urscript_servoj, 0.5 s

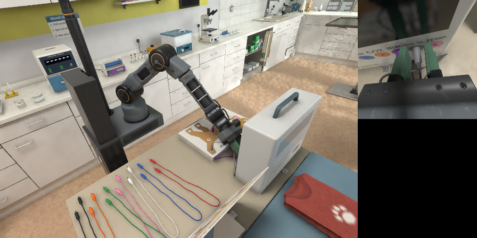R joints 67 44 97 -127 27 -35, 237 -604 117, -4 -85 -53, -100 5 -1, 26. Torso joints 575. Base. Camera -299 -886 699, 49 65 -58, 75 -65 -8
servoj([1.1767, 0.7732, 1.7000, -2.2179, 0.4726, -0.6135])
rq_move(185)
set_torso([0.575])
set_base([0.000, 0.000, 0.0000])

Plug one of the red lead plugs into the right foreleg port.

servoj([1.1318, 0.5571, 1.8414, -1.9250, 0.5103, -0.8359])
rq_move(92)
